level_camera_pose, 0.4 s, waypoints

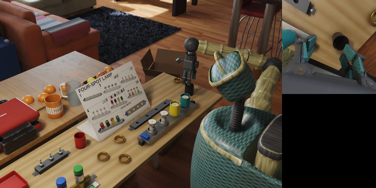R 286 992 1715, 1 100 -1, 46 0 89, 76. Base. Camera 1120, 0 54 84, 100 1 0
R571748679501600499546500589076 B500500500

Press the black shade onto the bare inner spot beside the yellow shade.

R574752688501600500546499589076
